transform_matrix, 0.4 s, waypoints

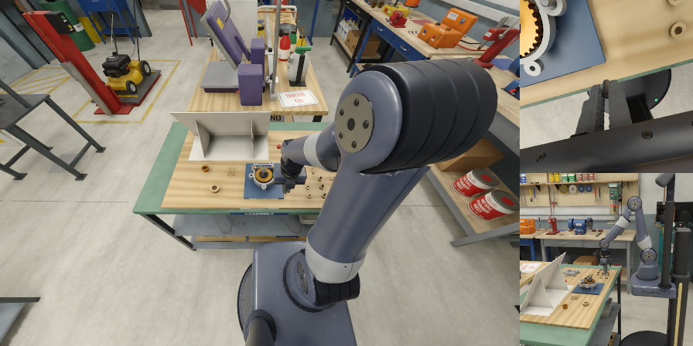R 362 49 116, -1 -1 -100, 0 -100 1, 8. Base. Head 0 54. Camera 13 154 714, 58 0 -81, 0 -100 0
matrix: 1.000 -0.003 -0.006 0.362 -0.003 -1.000 -0.008 0.049 -0.006 0.008 -1.000 0.116; gripper: 0.008
base: 0.000 0.000 0.000
head: 0.002 0.948

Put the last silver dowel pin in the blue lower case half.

matrix: 1.000 -0.004 0.000 0.408 -0.004 -1.000 -0.002 0.140 0.000 0.002 -1.000 0.132; gripper: 0.000
base: -0.001 0.000 0.000
